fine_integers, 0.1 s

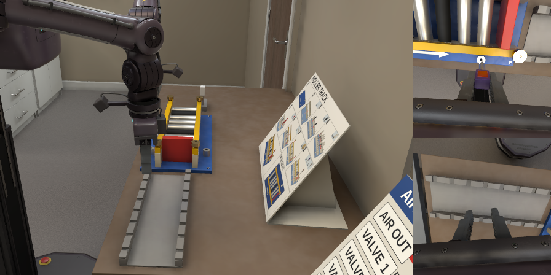R 436 -313 141, 0 0 -100, -20 98 0, 31. L 396 12 120, 0 0 -100, -1 -100 0, 23. Base. Camera 565 -1103 573, 0 91 -42, 100 1 3
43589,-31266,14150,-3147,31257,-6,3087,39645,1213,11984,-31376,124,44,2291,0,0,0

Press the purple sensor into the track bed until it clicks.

43600,-31109,14196,-3156,31255,-10,3087,39723,1358,10998,-31430,123,-14,0,5,5,0
